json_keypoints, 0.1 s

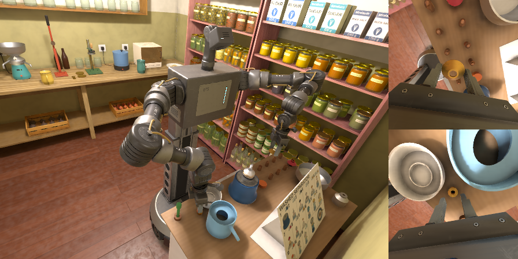R 426 -267 914, 4 9 -99, 90 -43 0, 35. L 410 269 1007, 0 0 -100, 85 -53 0, 53. Base. Camera 817 -680 1685, -64 54 -55, 59 80 11
{"right": {"points": [420.4, -278.1, 1033.6, 400.7, -255.3, 914.3, 450.5, -278.8, 914.3]}, "left": {"points": [410.0, 268.5, 1126.7, 441.0, 249.4, 1006.6, 379.2, 288.4, 1006.7]}, "base": [0.0, 0.0, 0.000]}

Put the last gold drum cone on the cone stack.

{"right": {"points": [420.1, -278.4, 1033.7, 400.4, -255.4, 914.3, 450.3, -279.0, 914.3]}, "left": {"points": [417.9, 221.3, 1153.6, 447.9, 202.5, 1033.7, 388.0, 240.2, 1033.6]}, "base": [-0.1, 0.0, 0.000]}
